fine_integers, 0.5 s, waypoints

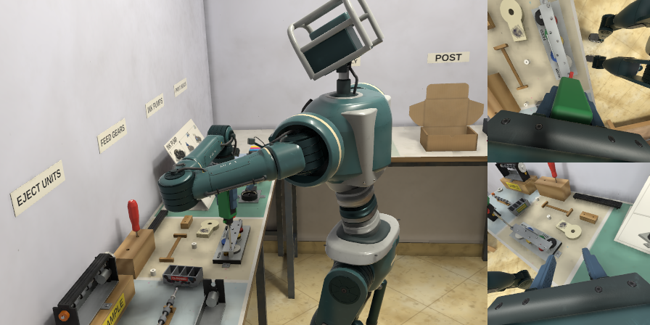R 448 -141 133, 33 69 -64, 90 -43 0, 51. L 334 154 199, 0 -2 -100, -99 12 0, 42. Base. Camera -424 1265 780, 50 -80 -32, -86 -51 -6
44805,-14055,13314,-21118,-13409,-9849,5075,33392,15428,19863,20761,-23374,155,4183,0,0,0

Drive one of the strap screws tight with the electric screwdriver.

44847,-14042,13290,-21120,-13407,-9841,5075,33409,15422,19452,20771,-23387,220,3203,1,3,-2
